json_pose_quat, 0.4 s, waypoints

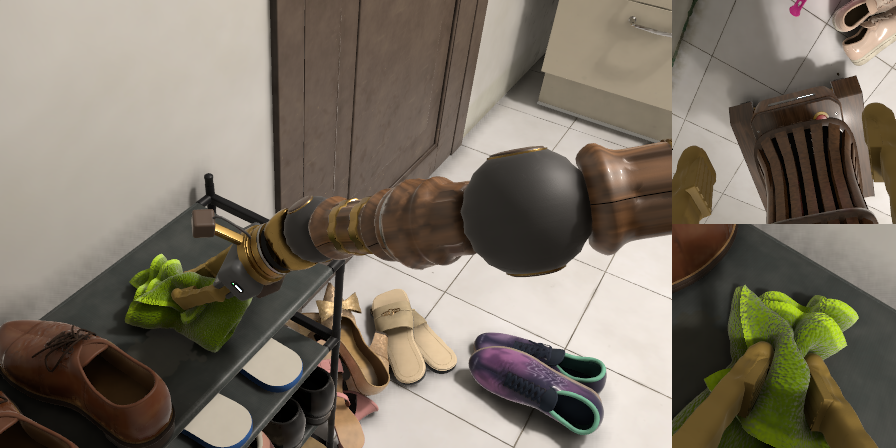R 603 -576 569, 70 -32 -64, -41 -91 0, 16. L 430 -17 659, -1 0 -100, 0 -100 0, 100. Camera 569 50 1203, -18 -74 -65, -98 20 4
{"right": {"position": [0.603, -0.576, 0.569], "rotation": [0.089, 0.886, -0.191, 0.412], "gripper": 0.016}, "left": {"position": [0.430, -0.017, 0.659], "rotation": [0.001, -1.000, -0.001, 0.003], "gripper": 0.100}}

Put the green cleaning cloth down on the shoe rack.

{"right": {"position": [0.583, -0.634, 0.593], "rotation": [0.127, 0.865, -0.273, 0.401], "gripper": 0.008}, "left": {"position": [0.430, -0.016, 0.660], "rotation": [0.000, -1.000, -0.002, 0.002]}}
